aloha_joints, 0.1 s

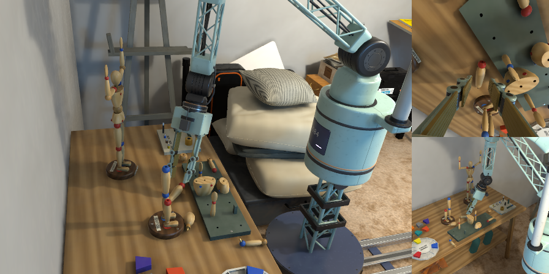R joints 3 52 124 119 20 11, 735 63 85, 25 29 -92, -75 66 0, 45. Torso joints 229. Camera 1000 1129 889, -27 -82 -50, -96 28 7
[0.055, 0.905, 2.158, 2.070, 0.349, 0.184, 0.26, 0.229]

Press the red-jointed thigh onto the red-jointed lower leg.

[0.056, 0.906, 2.161, 2.089, 0.353, 0.165, 0.26, 0.229]
